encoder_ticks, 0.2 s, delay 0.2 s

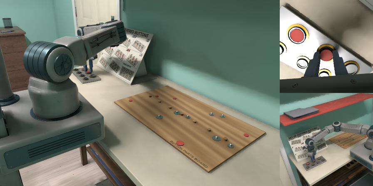R joints -25 85 78 72 -81 80 58, 388 545 33, 1 0 -100, 62 -79 0, 26. Torso joints 511. Base. Camera -82 -683 484, 52 74 -43, 83 -56 2
1759,3010,2936,2869,1122,2960,2709,26,511,0,0,2048

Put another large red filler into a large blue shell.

1760,3009,2935,2871,1122,2960,2710,37,511,0,0,2048
